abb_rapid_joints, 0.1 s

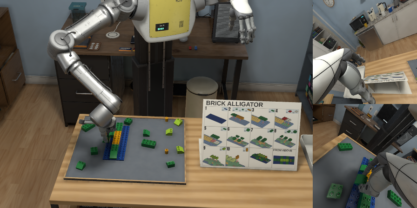R joints 53 73 -83 96 115 -77 -127, 445 -435 64, 1 0 -100, -87 48 -1, 14, tips 15 30 134, 19 71 135, 7 48 68, -11 46 60. L joints 98 59 -61 126 79 -95 87, 578 97 552, 0 0 -100, -100 0 0, 104, tips 9 10 133, 25 -112 135, 6 -113 135, -11 -113 131. Torso joints 833. Base. Camera 1781 -711 1222, -76 29 -58, 36 93 1
T_ROB_R: MoveAbsJ [53.3,72.6,-82.9,96.3,114.7,-76.9,-127.3], vmax, fine, tool0;
T_ROB_R: g_MoveTo 13.7;
T_ROB_R: Set_thumb [15.2,29.8,133.7];
T_ROB_R: Set_index [18.9,71.1,135.3];
T_ROB_R: Set_middle [7.3,48.4,67.8];
T_ROB_R: Set_ring [-10.9,46.4,59.9];
T_ROB_L: MoveAbsJ [98.4,58.9,-61.2,125.7,79.3,-95.5,87.3], vmax, fine, tool0;
T_ROB_L: g_MoveTo 103.7;
T_ROB_L: Set_thumb [8.8,9.9,133.1];
T_ROB_L: Set_index [24.9,-112.5,134.8];
T_ROB_L: Set_middle [6.5,-112.6,135.3];
T_ROB_L: Set_ring [-11.4,-113.1,131.3];
Set_torso [832.6];
Set_base [0.0,0.0,0.0];

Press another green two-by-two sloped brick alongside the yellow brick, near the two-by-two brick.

T_ROB_R: MoveAbsJ [53.9,72.0,-83.3,98.0,112.9,-78.2,-128.3], vmax, fine, tool0;
T_ROB_R: g_MoveTo 0.5;
T_ROB_R: Set_thumb [19.2,56.8,124.7];
T_ROB_R: Set_index [21.1,44.3,125.2];
T_ROB_R: Set_middle [7.3,48.5,67.7];
T_ROB_R: Set_ring [-10.8,45.5,60.4];
T_ROB_L: MoveAbsJ [98.5,58.9,-61.2,125.7,79.3,-95.5,87.4], vmax, fine, tool0;
